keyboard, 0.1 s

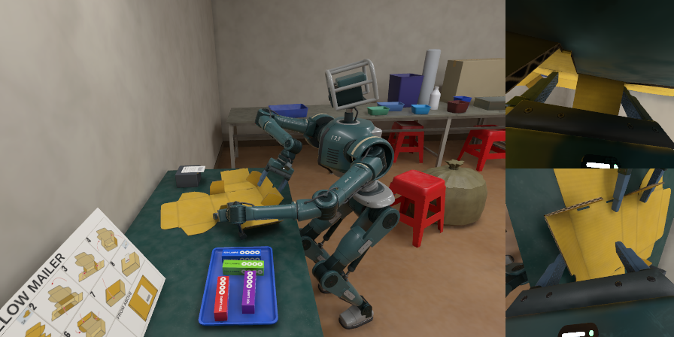R 52 592 1165, -50 85 -15, -82 -52 -23, 91. L -121 654 1057, -24 50 83, -96 -2 -26, 110. Base. Camera 672, -1 39 92, 100 4 0

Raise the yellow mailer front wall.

R> a4 r1 s1 k1 q1 x15
